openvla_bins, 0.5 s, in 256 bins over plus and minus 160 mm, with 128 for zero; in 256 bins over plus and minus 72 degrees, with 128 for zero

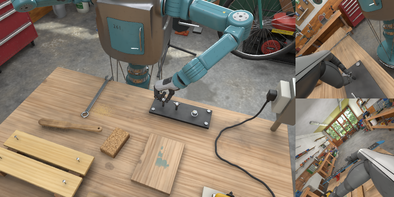R -227 -354 692, 77 55 -33, -64 63 -44, 96, tips 15 -12 123, 21 106 124, 4 106 125. L 67 4 936, 1 68 74, 97 18 -17, 2, tips 15 -34 124, 16 -58 125, 6 -44 71. Camera 1609, 0 -68 -74

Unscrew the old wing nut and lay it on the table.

128 128 128 128 128 128 255 128 128 128 128 128 128 128 128 128 129 128 128 128 79 75 0 129 128 128 128 128 128 128 128 125
